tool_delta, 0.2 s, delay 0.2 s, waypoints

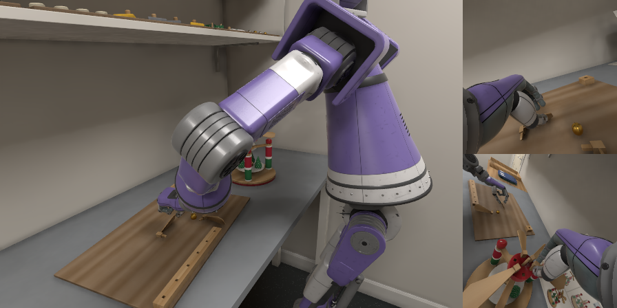R 60 279 1148, -4 100 -3, -95 -4 -30, 1, tips 16 35 124, 16 57 125, 6 45 63, -10 43 56. L -196 436 730, -20 87 46, 87 37 -33, 16, tips 15 -31 124, 23 -62 125, 6 -62 126, -10 -40 66. Base. Camera 501, -1 33 94, 100 4 0

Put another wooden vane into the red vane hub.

R500500503500500500499t502511497i502490496m500499500r500500500 L500500500500500500499t500499500i500501500m500500500r500500500 B500500500
